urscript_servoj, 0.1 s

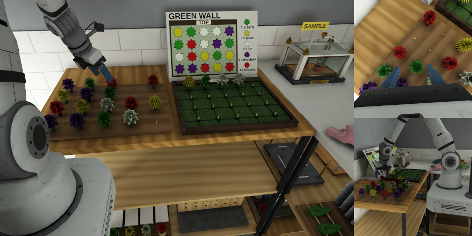R joints -3 23 125 -51 22 91, 544 -41 119, 30 -28 -91, -68 -74 0, 68. Torso joints 512. Base. Camera -199 -246 499, 78 -7 -62, -8 -100 2
servoj([-0.0504, 0.3961, 2.1874, -0.8830, 0.3883, 1.5899])
rq_move(97)
set_torso([0.512])
set_base([0.000, 0.000, 0.0000])

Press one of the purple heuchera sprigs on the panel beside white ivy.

servoj([-0.1581, 0.4162, 2.1970, -0.9454, 0.4091, 1.7570])
set_base([0.000, 0.000, -0.0001])
